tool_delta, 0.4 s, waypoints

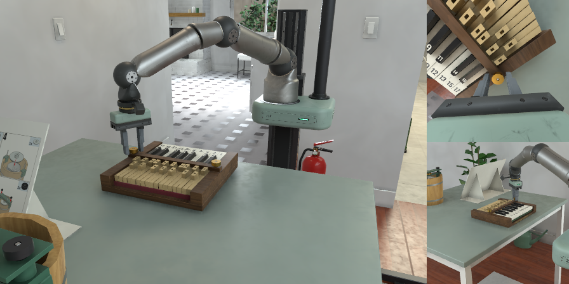R -245 384 988, 0 100 0, -81 0 -59, 36. Base. Camera 464, 0 34 94, 100 0 0

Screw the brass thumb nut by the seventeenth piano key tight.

R500500482500500500524
